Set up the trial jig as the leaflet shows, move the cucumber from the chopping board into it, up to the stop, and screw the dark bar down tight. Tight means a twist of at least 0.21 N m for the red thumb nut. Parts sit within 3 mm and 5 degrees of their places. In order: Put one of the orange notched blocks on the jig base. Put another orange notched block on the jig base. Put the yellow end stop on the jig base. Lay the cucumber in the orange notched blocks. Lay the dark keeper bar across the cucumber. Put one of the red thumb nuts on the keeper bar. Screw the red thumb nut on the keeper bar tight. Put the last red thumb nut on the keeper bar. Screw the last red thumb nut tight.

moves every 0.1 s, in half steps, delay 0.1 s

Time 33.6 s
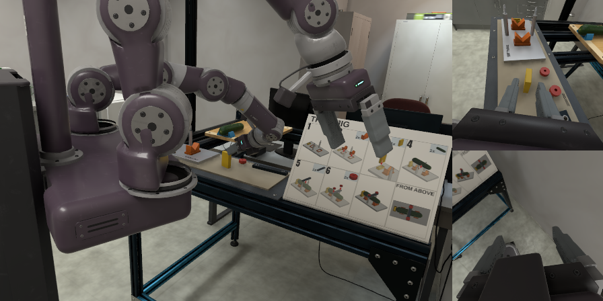C518 R558541385546589503537483409094e473451381 L512598553449556565579500561034e488529490

hold
hold
L488512512500496500500
L477526527500494500500
L473532530
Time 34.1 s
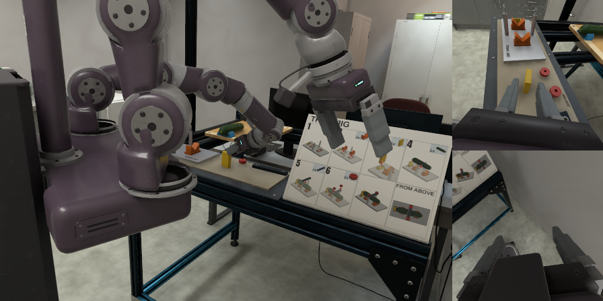C518 R558541385546589503537483409094e473451381 L511598554449556565579500561034e488530491

L477530527
L478528523
L483522517
L488512510
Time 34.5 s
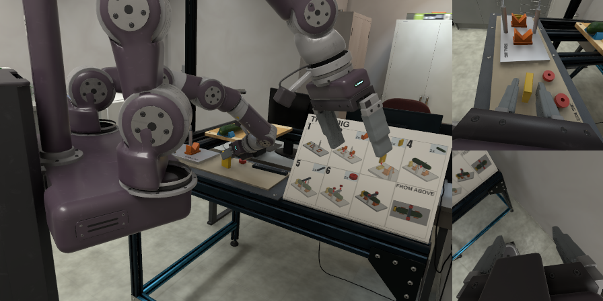C518 R558541386546589503537483409094e473451381 L506606561447556564577501563034e486537495

hold
hold
hold
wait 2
L498496498
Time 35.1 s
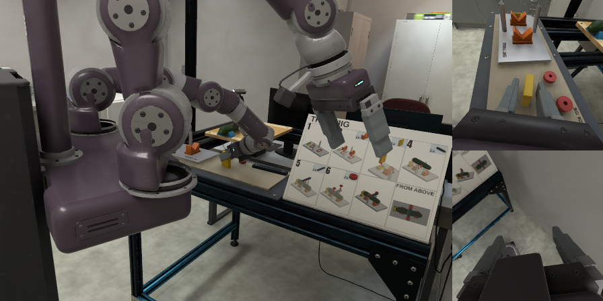C518 R558541385546589503537483409094e473451381 L505608562448556564578500563034e485538496

hold
L498498500500498500500
hold
hold
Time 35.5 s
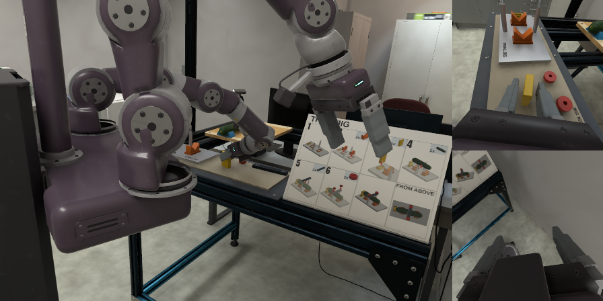C518 R558541385546589503537483409094e473451381 L505607562447556564577500563034e485538496

L498498500502500500466
hold
hold
hold
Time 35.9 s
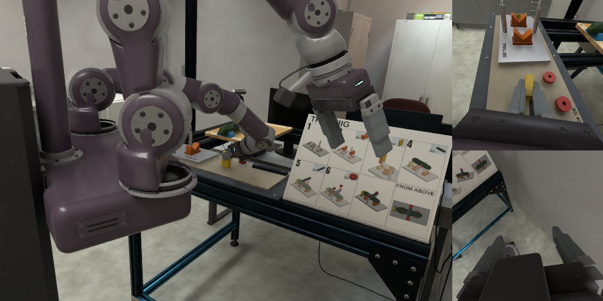C518 R558541385546589503537483409094e473451381 L505607562447555564577500564014e485539496

L494496499498502500500
L493476507496508497500
L489454516495516495500
L479448529489522492500
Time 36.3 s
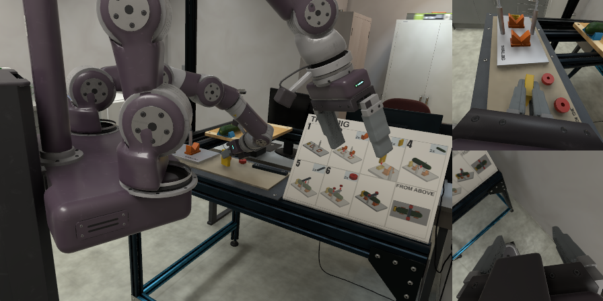C518 R558541385546589503537483409094e474452381 L505605563449556565579500561013e485534496

L469454539485526491500
L462460548482528489500
L457462552481528491500
L453464553481528491500
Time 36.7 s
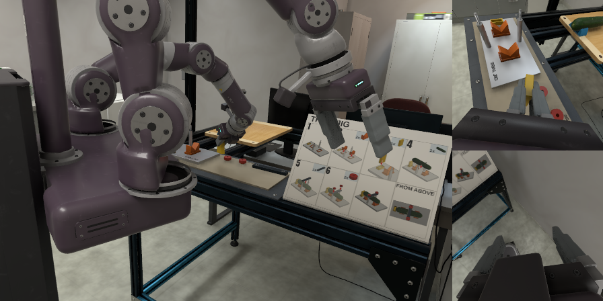C518 R558541385546589503537483409094e473451381 L498595572469567567591500542013e477512501

L448464554481530493500
L442462555483532493500
L436464556485532495500
L430464557488532498500
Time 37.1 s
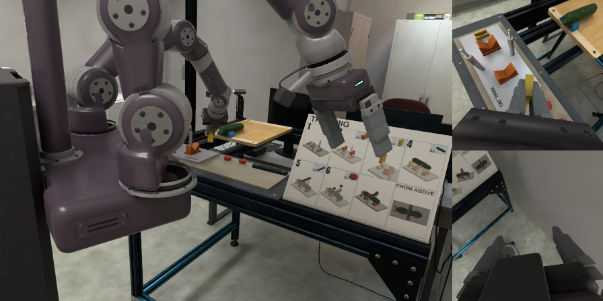C518 R558541386546589503537483409094e474451381 L489588583485575564597500523013e463497508

L426466557494532497500
L424470556500532498500
L422472554506534499500
L422476552512532498500
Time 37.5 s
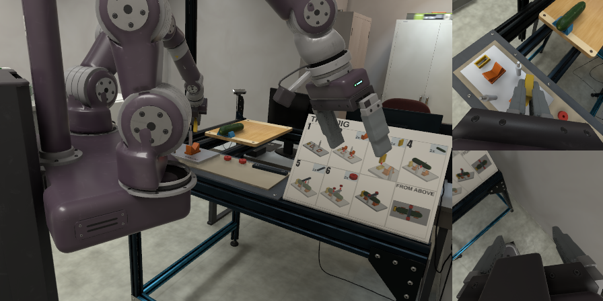C518 R558541386546589503537483409094e474451381 L471580597503578563600500495013e448489514

L423482548515532496500
L426488542517530495500
L429496537519530493500
L432506529519530493500
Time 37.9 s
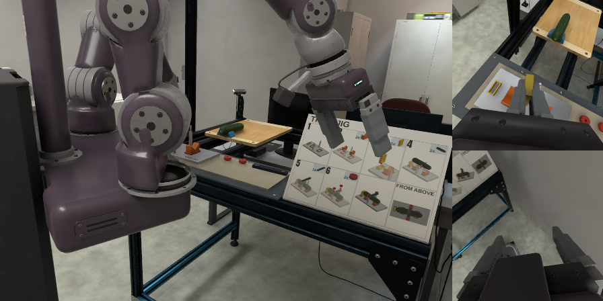C518 R558540386546589503537483409094e474451381 L454578607520571568596500471013e432493515

Re500502500 L437516526520528491500e439584488
L443536523518528491500
L452552518516528490500
L470558511512522492500
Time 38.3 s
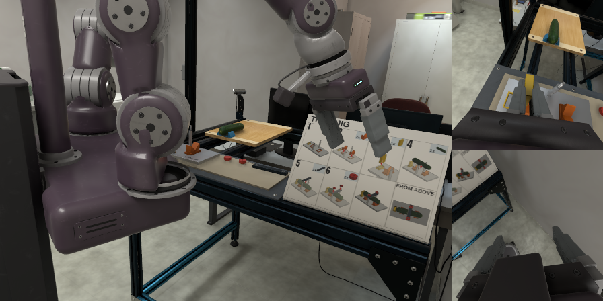C518 R558541385546589503538483409094e474452381 L442582612537561570588500453013e418511513

L485554504507514495500
L496530499504506499500
hold
hold
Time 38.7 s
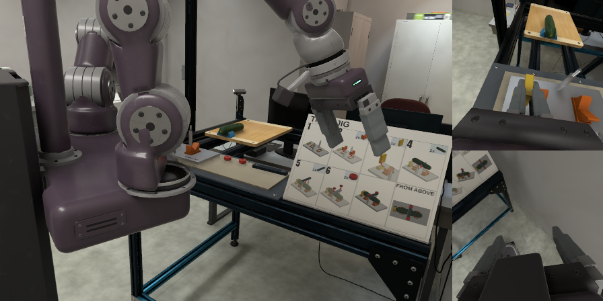C518 R557540386546589503537483409094e474452381 L437593614548556568582500443013e413524516

hold
hold
hold
hold
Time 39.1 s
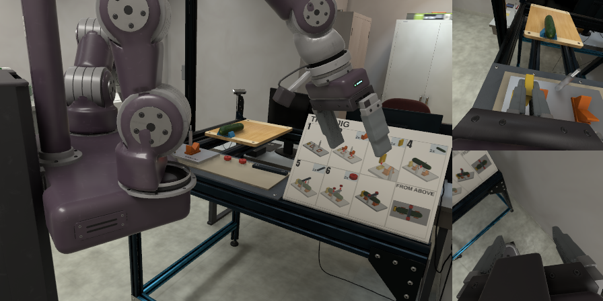C518 R558540386546589503537483409094e474452381 L438593614547556568582500443013e413524516

L502498498
hold
hold
hold
L483514505
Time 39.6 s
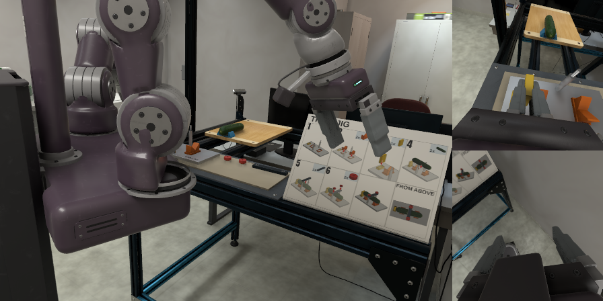C518 R558540386546589503537483409094e474452381 L438593614547556568582500443013e413524516

L471530513
L476534512
L487530504e494522513
L496526499500500500500e496516512
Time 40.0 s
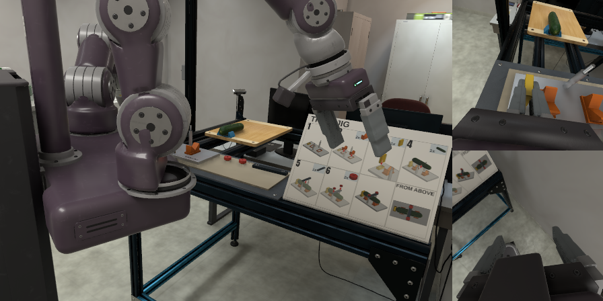C518 R558540386546589503537483409094e474452381 L434598616548556568582500443013e411529519

L501520496e499514508
L501510496
hold
hold
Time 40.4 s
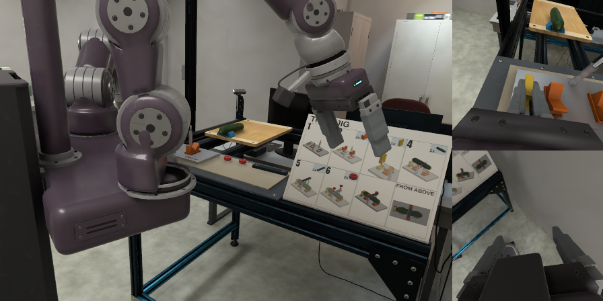C518 R558540385546589503537483409094e473452381 L433603616548555568582500443013e411532520

hold
L500502498500500500513
hold
hold
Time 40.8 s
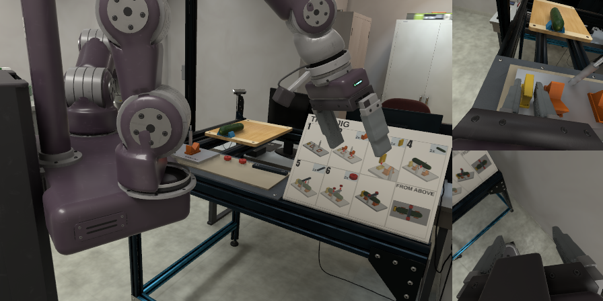C518 R558540385546589503537483409094e473452381 L433603616548555568582500443026e410532520

hold
hold
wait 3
L501496496
hold
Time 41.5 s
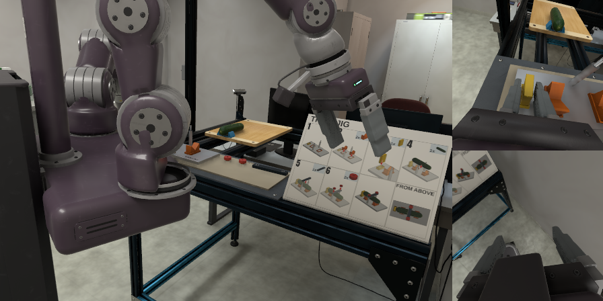C518 R558540386546589503537483409094e473452381 L433603617548555568582500443026e411532520

hold
hold
L494474489
L488450484
L488432484
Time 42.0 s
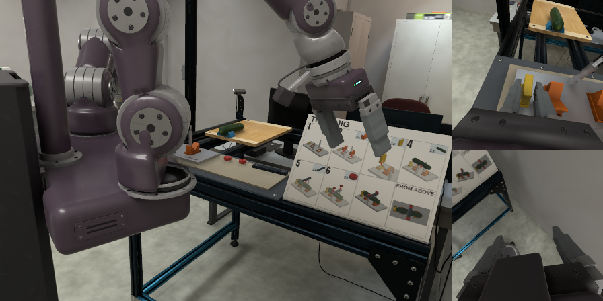C518 R558540386546589502537483409094e473452381 L433601616548555568582500443026e410530519

L494426487
L494426487
L494436487
L495460491
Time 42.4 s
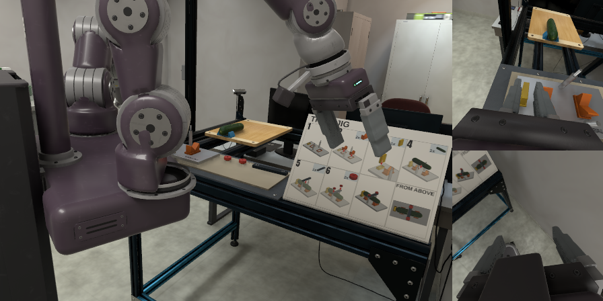C518 R558540385546589502537483409094e473452381 L431587613548555568582500443026e410518515

L499486496
hold
hold
L500496498
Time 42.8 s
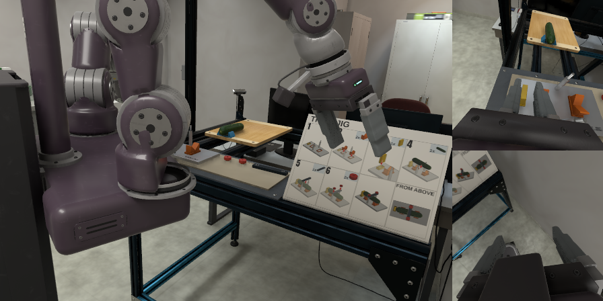C518 R558540386546589503537483409094e473452381 L430582612548556568582500443026e409514514

B499504496
B496510489
B493518482
B491525474
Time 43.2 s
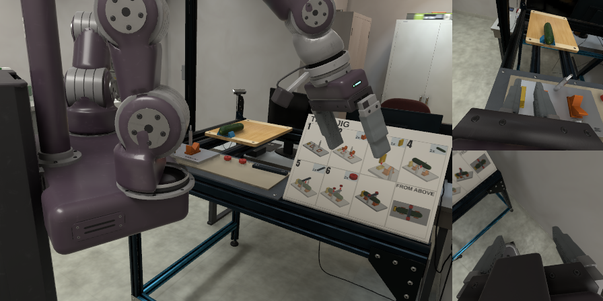C518 R556541384546589502536483408094e471452382 L432582613549556567581500441026e409514516

B489533467
B486539461
B484545454
B483551448
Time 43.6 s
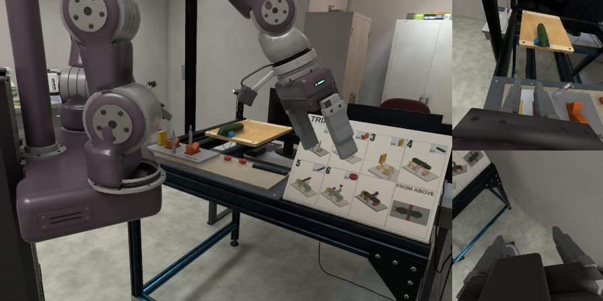C518 R544541382546589498529483406094e457452387 L438582619554556563576500435026e408514526

B482555444
B481560439
B480563436
B479565434
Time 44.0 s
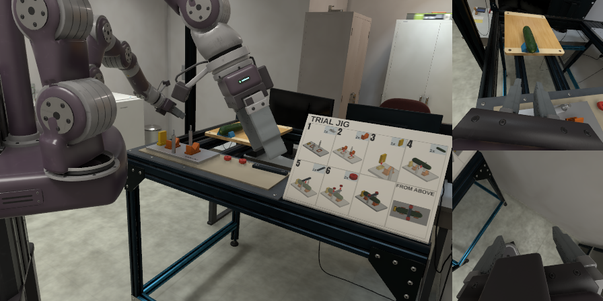C518 R514541378545589490511483402094e432452398 L455582631565555552563500422026e407514543

B478567432
B479568431
B479568431
B479566433
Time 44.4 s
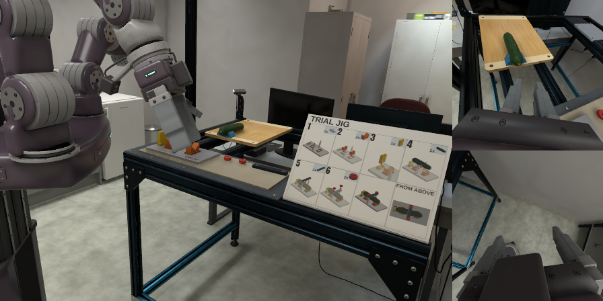C518 R482540381542589481491483402094e406452417 L475582641574555538546500411026e411514564

B479565434
B480562438
B481559440
B483553445
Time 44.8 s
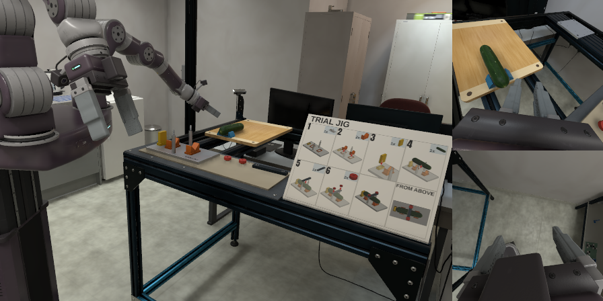C518 R452540391538589473471483406094e384452441 L496582647580556522527500404026e419514584

B484549450
B485543456
B487537462
B489530469
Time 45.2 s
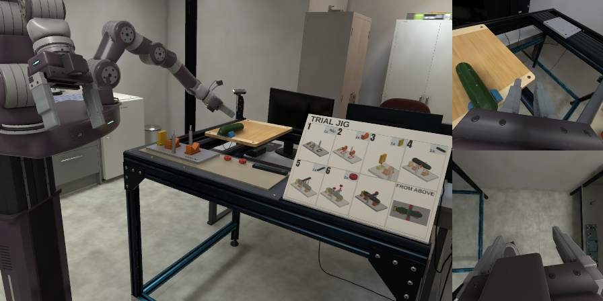C518 R431540402533589467457483411094e371452461 L514582648583556510512500401026e427513597

B492523477
B494516484
B497509491
hold
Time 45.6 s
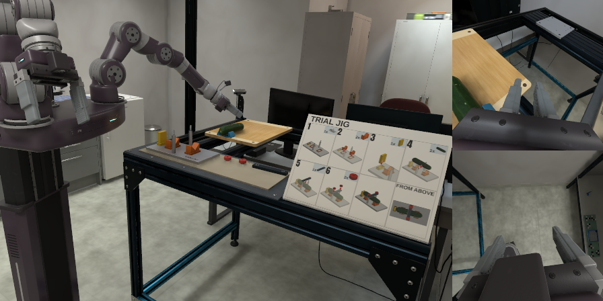C518 R421540409530588465451483415094e366452472 L522582647583556504504500400026e432513604

hold
hold
hold
hold
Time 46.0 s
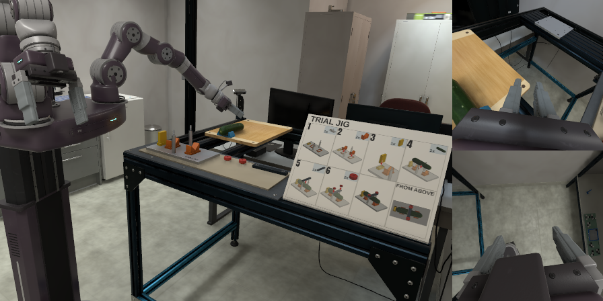C518 R420541408530589465450483415094e366452473 L523582646583556503504500400026e433513604

L492484511497488504540
L487472518497474506540
L482474523497466508533
L477486527496464510500
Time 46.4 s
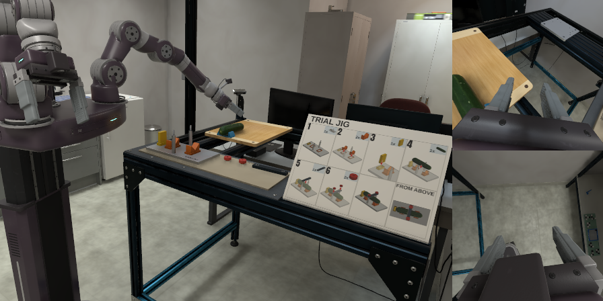C518 R420540409530589465450483415094e366452473 L522580649582557508510499401052e432510603

L477494531496462510500
L476500533496462510500
L474500532496462510500
L473504530496462510500
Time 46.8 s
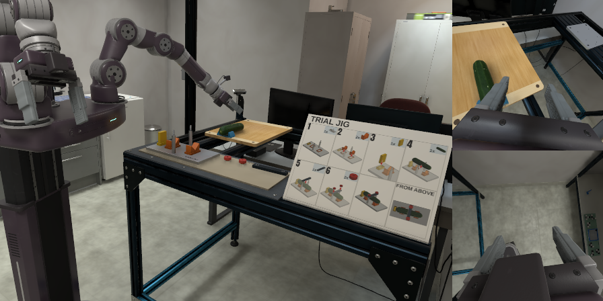C518 R420540408530589465450483415094e366452473 L518578656572563529540497408070e432504600

L471508530496462510500
L471510528496462510500
L471514528496462510500
L473518526496462510500
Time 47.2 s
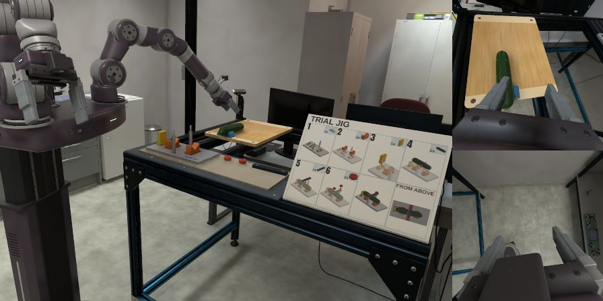C518 R420540408530589465450483415094e366452473 L513579662559568543561497421070e436500601

L477520518496468510500
L482520509497476508500
L491512505
L496502499500496500500
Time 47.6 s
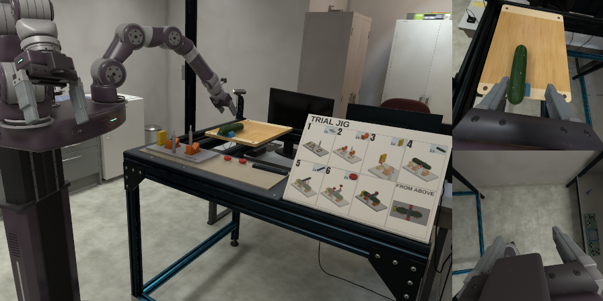C518 R420540409530589465450483415094e366452473 L508584668541573554580499440070e442498603

hold
hold
L496512526500498502500
L494528550502494502500
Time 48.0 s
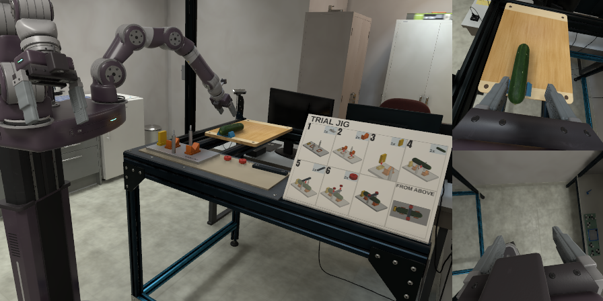C518 R420540408530589465450483415094e366452473 L508585668540573555581499442070e442499603

L500540549
L510542538
L515542529
L516542525
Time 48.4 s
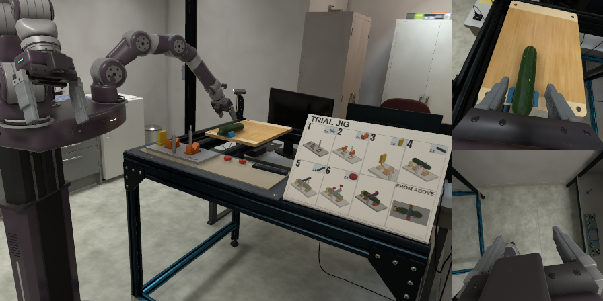C518 R420540409530589465450483415094e366452473 L508593678538573556583501444070e445507610

L516544525
L516544525
L516542525
L512536522500500500500
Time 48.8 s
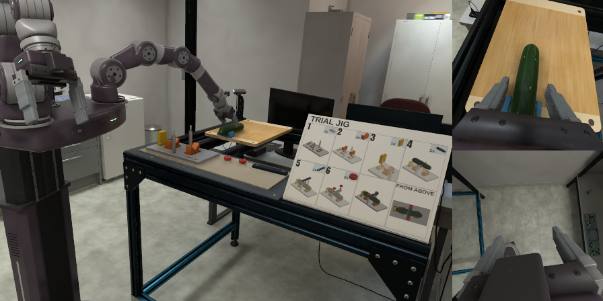C518 R420540408530589465450483415094e366452473 L512601683538573557583501444070e449518614

L508520513
L504504503500500498500
L500496498
hold
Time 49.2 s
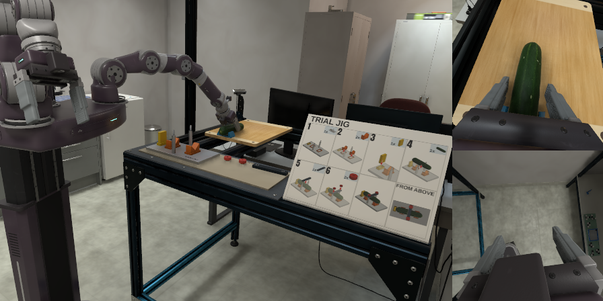C518 R420540409530589465450483415094e366452473 L514608687538573556583501444070e451525616

L496496499
L494498501
L494498501
hold
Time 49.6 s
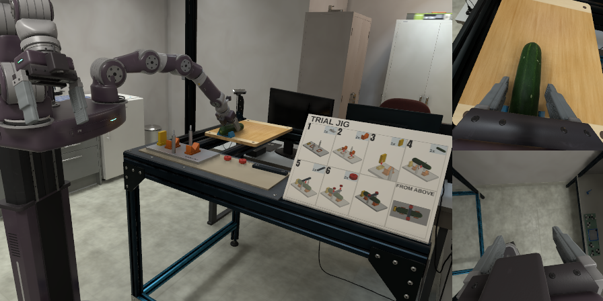C518 R420540408530589465450483415094e366452473 L514608687538573557583500444070e450525616

hold
hold
L496498497500500500495
hold
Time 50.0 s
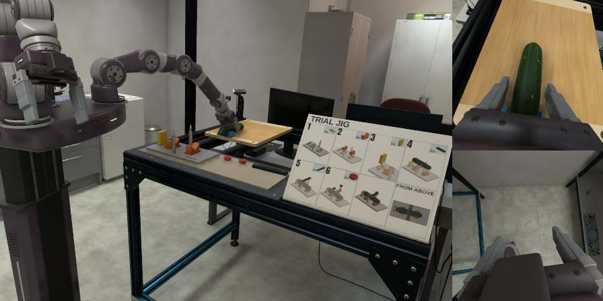C518 R420540408530589465450483415094e366452473 L514608687538573557583500444070e450525617

L498498500500500500495
hold
L496496497500500500495
hold
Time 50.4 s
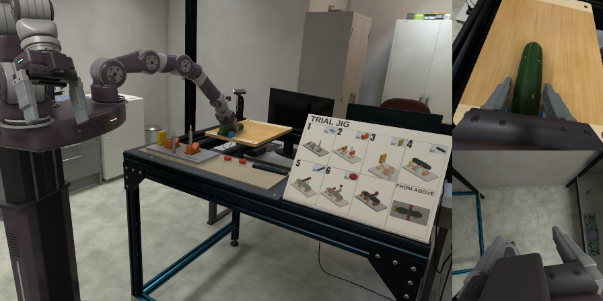C518 R420540409530589465450483415094e366452473 L514608687538573556583500444056e450525617

L498496498500500500495
hold
L498498498500500500495
hold
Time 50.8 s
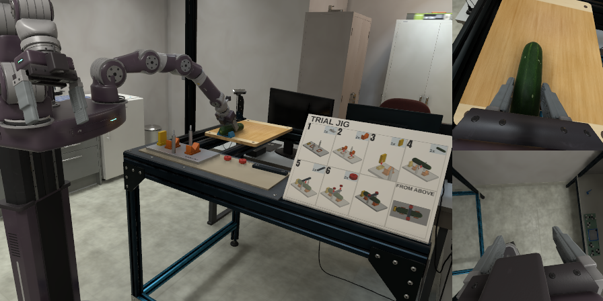C518 R420540408530589465450483415094e366452473 L514608687538573556583501444049e450525617

L498496500500500498495
hold
L498480498500500500495
L496450497
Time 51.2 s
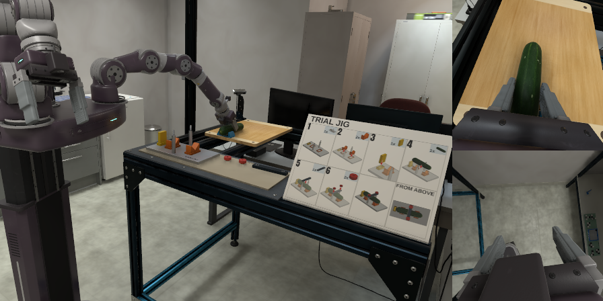C518 R420540409530589465450483415094e366452473 L514608687538573556583500444048e450525617

L494422489500506500504
L486406473500516498500
L475408453500526498500
L463422431500534498500
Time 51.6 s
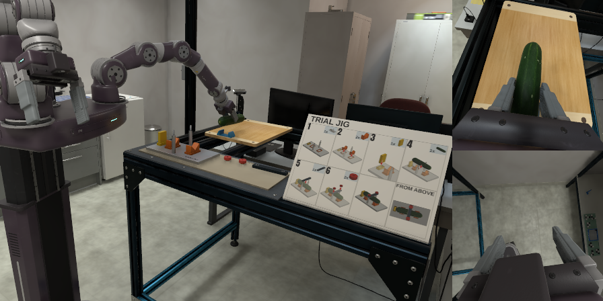C518 R421540409530589465450483415094e366452473 L513592683543573553578500437047e448511615

L453444417500538498500
L448456408498538500500
L445464406498538500500
L442470407498538500500
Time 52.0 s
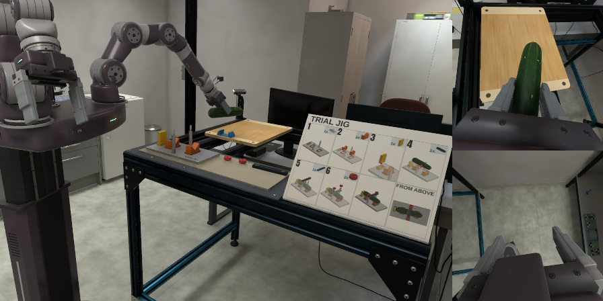C518 R420540408530589465450483415094e366452473 L504582668555573542561500420047e435495607

L442474407498538500500
L440476407498540500500
L439478407498540498500
L434480408498540498500
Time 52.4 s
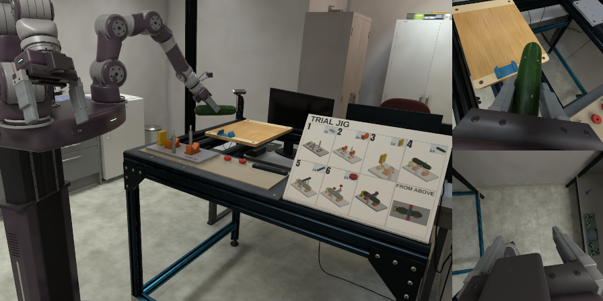C518 R420540409530589465450483415094e366452473 L490576646566572522532499405047e422485598

L434482410498540500500
L432484410498538500500
Re500500502 L431486414498538500500e464468482
Re500502500 L429488415498540500500e472464495
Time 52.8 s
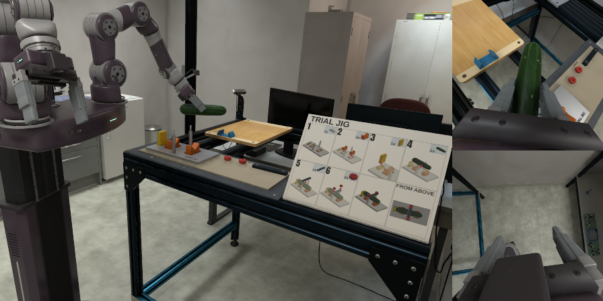C518 R420540408530589465450483415094e366452473 L478573629569572505508499400047e411478591

Re500502500 L429490417498540500500e479464503
Re500502500 L429492417498540500500e481468507
Re500502500 L428492421496540497500e482474511
Re500502500 L428494423496540497500e482480513
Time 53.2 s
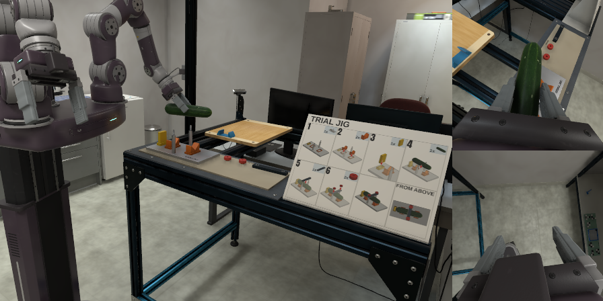C518 R420540408530589465450483415094e366452473 L460571609567572482475499403047e406470590

Re500502502 L429498427498538500500e484486512
L432502432498538500500e482492509
Re500502500 L444504444498534498500e489498516
Re500504500 L462506461498528500500e498500522
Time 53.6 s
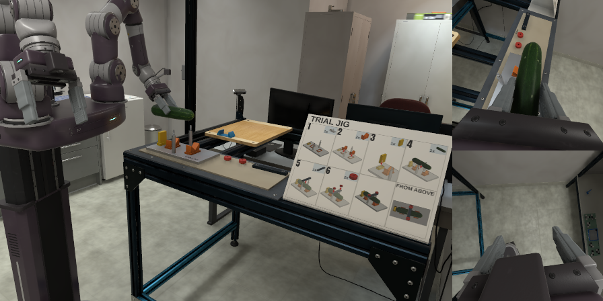C518 R420540408530589465450483415094e366453473 L447571596562571465452499412047e402467592

L479506480498518500500
L491502492
hold
hold
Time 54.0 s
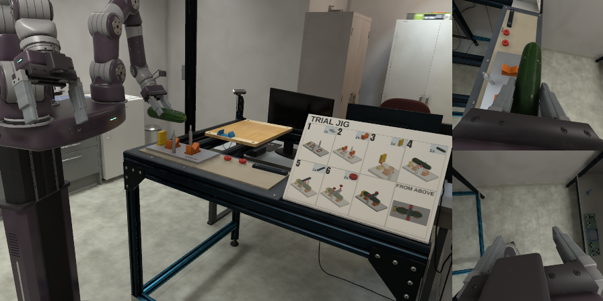C518 R420540409530589465450483415094e365453473 L441573591557570457441498419047e401467595

hold
hold
hold
L500498500
L502500498
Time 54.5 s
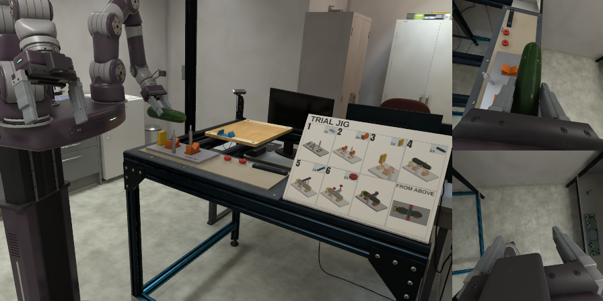C518 R420540408530589465450483415094e365453473 L441573591557570457441498419047e401467595

hold
hold
L498496500
L502500500
L521520508500498500500
